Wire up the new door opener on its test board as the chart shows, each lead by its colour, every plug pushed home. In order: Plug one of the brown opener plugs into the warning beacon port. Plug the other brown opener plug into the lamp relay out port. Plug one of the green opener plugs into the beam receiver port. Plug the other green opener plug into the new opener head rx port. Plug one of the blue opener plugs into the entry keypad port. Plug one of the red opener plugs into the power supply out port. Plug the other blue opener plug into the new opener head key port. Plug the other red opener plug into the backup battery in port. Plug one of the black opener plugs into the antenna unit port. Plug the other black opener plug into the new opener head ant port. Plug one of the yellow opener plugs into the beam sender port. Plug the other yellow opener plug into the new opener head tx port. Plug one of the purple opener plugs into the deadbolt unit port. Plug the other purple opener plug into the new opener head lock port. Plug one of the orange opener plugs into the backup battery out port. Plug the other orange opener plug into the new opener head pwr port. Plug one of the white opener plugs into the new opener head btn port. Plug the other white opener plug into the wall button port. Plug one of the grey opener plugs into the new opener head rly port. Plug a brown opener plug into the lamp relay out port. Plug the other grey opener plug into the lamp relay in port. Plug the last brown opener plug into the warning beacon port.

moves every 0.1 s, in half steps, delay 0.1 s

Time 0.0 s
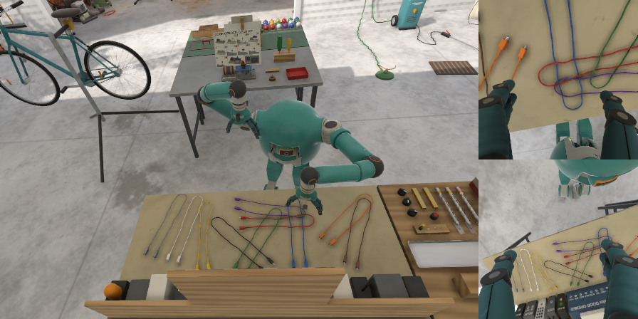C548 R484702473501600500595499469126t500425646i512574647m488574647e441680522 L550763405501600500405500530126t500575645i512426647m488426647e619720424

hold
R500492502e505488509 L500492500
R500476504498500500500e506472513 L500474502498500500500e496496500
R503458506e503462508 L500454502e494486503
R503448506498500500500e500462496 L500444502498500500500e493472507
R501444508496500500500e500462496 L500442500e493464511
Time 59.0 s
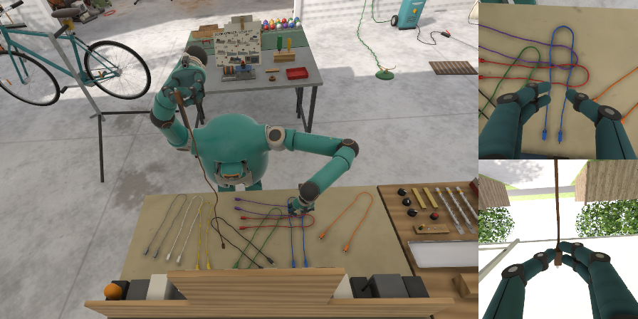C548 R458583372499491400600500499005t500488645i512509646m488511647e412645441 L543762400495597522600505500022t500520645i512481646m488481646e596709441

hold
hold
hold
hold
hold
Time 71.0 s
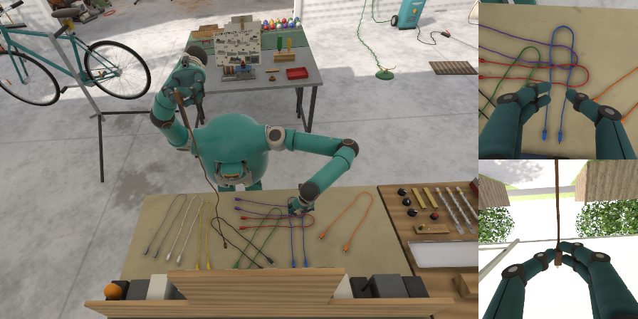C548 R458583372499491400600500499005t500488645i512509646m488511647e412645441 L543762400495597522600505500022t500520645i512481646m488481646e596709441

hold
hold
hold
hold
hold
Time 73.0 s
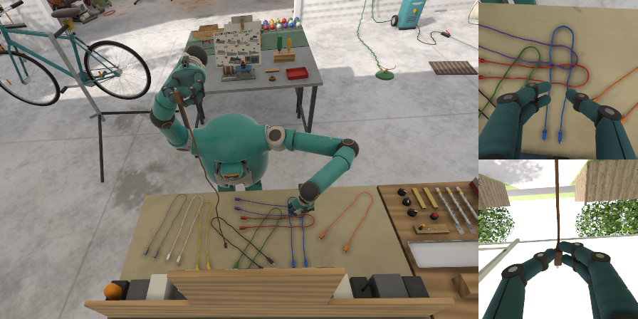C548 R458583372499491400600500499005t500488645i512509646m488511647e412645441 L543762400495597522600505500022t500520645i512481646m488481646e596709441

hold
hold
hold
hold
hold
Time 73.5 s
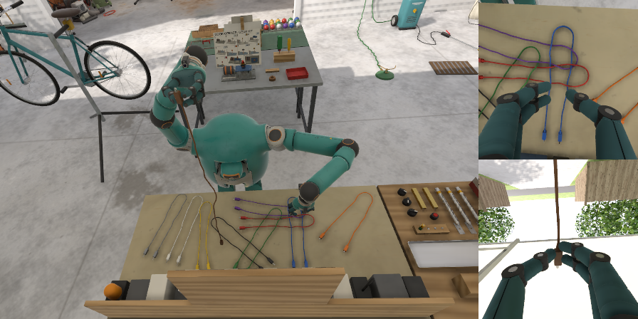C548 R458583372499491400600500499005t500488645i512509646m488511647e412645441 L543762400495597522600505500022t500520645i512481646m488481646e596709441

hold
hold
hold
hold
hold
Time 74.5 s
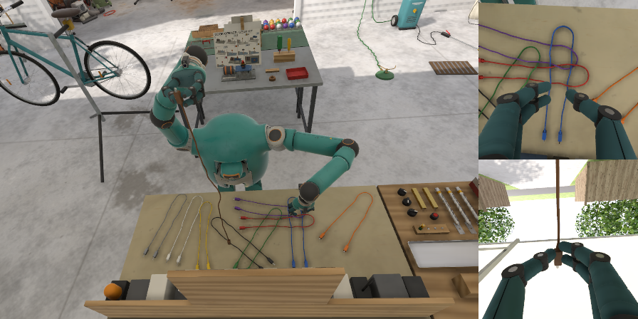C548 R458583372499491400600500499005t500488645i512509646m488511647e412645441 L543762400495597522600505500022t500520645i512481646m488481646e596709441

hold
hold
hold
hold
hold
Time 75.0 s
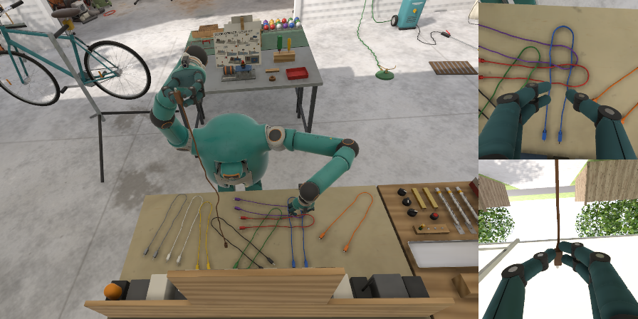C548 R458583372499491400600500499005t500488645i512509646m488511647e412645441 L543762400495597522600505500022t500520645i512481646m488481646e596709441

hold
hold
hold
hold
hold
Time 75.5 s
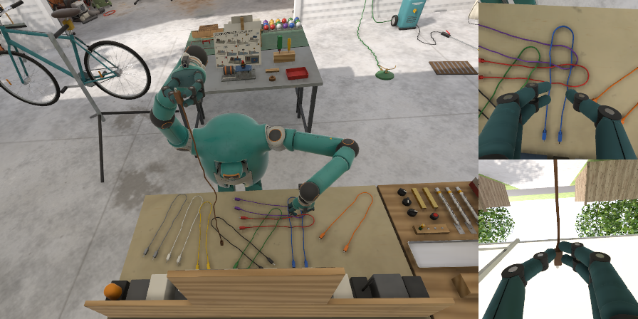C548 R458583372499491400600500499005t500488645i512509646m488511647e412645441 L543762400495597522600505500022t500520645i512481646m488481646e596709441

hold
hold
hold
hold
hold
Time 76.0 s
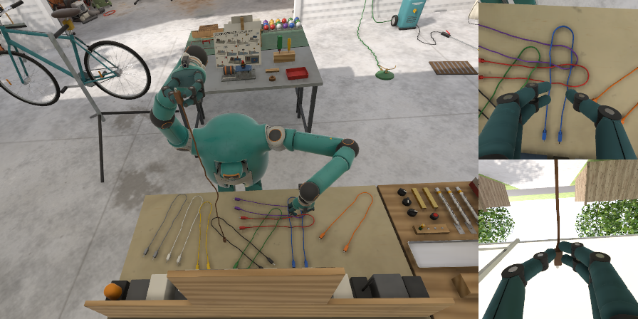C548 R458583372499491400600500499005t500488645i512509646m488511647e412645441 L543762400495597522600505500022t500520645i512481646m488481646e596709441

hold
hold
hold
hold
hold
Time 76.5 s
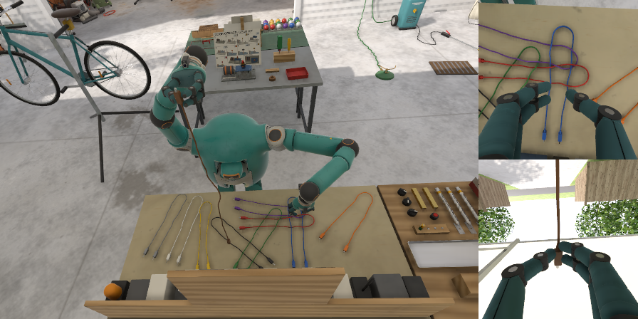C548 R458583372499491400600500499005t500488645i512509646m488511647e412645441 L543762400495597522600505500022t500520645i512481646m488481646e596709441

hold
hold
hold
hold
hold
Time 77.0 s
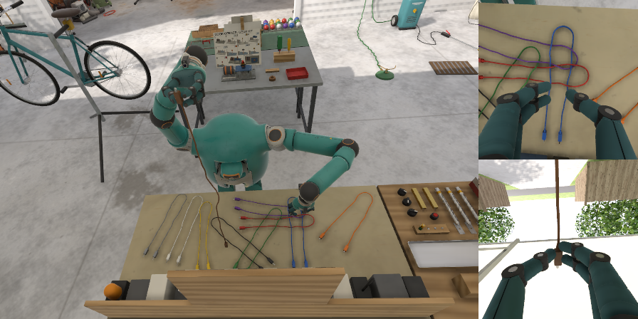C548 R458583372499491400600500499005t500488645i512509646m488511647e412645441 L543762400495597522600505500022t500520645i512481646m488481646e596709441

hold
hold
hold
hold
R488518512508486500500
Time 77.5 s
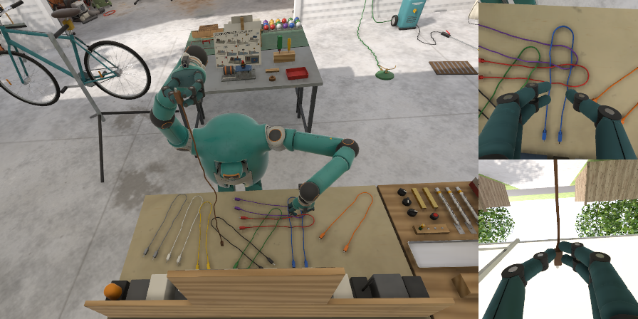C548 R458583372499491400600500499005t500488645i512509646m488511647e412645441 L543762400495597522600505500022t500520645i512481646m488481646e596709441

R476538526516470502500
R461552537522458504500
R461562539524456504500
R474574528516470504500
R486584518510488504500
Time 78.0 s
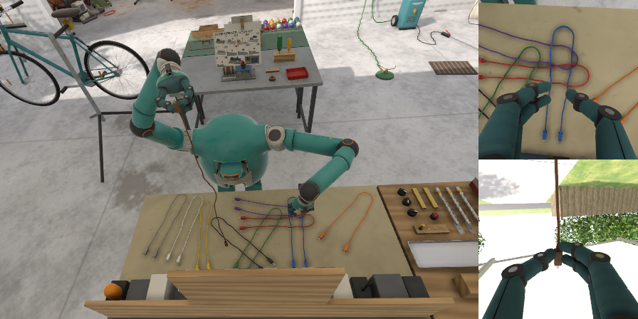C548 R451598381530508405595500530005t500488645i512509646m488511647e388653434 L543762400495597522600505500022t500520645i512481646m488481646e596709441

R472586526512500504500
R449582547518506506500e434522511
R431582561520510506500e434516523
R425588563522512506500e434520525
R427590561524512506500e438520529
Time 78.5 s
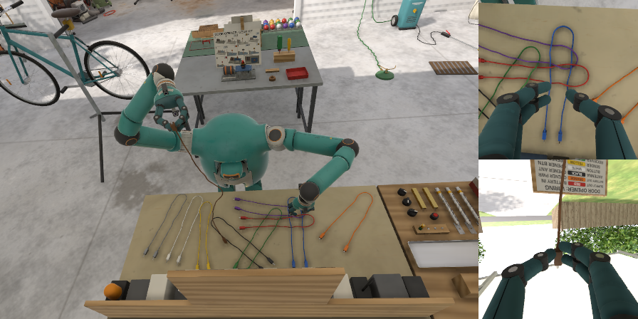C548 R437622394524523406597500525005t500488645i512509646m488511647e370660436 L543762400495597522600505500022t500520645i512481646m488481646e596709441

R429588561524512506500e435516547
R429588561526516506500e437516553
R425586561526518504500e441516559
R425586559524518504500e443522557
R425588557524520504500e447530551
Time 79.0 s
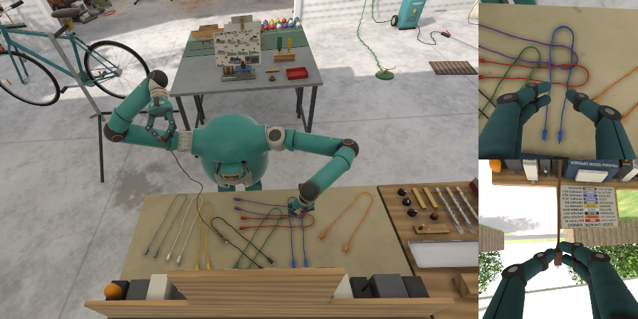C548 R416647411509543410600500510005t500488645i512509646m488511647e351666451 L543762400495597522600505500022t500520645i512481646m488481646e596709441

R423590555524518502500
R421588553524514502500
R419586551524508500500
R417588549524504500500
R415588545522502500500
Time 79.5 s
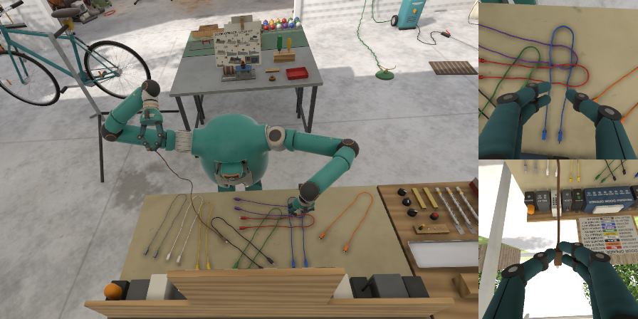C548 R393673426499562421600500499005t500488645i512509646m488511647e335683470 L543762400495597522600505500022t500520645i512481646m488481646e596709441

R413588537522500500500
R408588530522498500500
R406586518522498500500
R408588498522498500500e512574594
R412590475522498500500e513556562
